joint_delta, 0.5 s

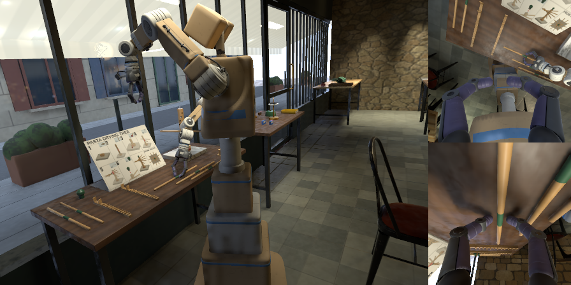R joints 46 41 -92 97 -30 -23 -33, 332 -152 16, 20 43 -88, -91 42 0, 23, tips 0 -20 146, 0 20 146. L joints 143 -13 -133 71 -51 65 -93, 405 48 458, 0 0 -100, 0 -100 0, 22, tips 0 20 130, 0 -19 130. Torso joints 586. Base. Camera -133 1147 582, 17 -94 -28, -98 -16 -8

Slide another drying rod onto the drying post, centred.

R524561488582488490526511t500492484i500504485 L502500501501500501500501t500500499i500500500 B500500500
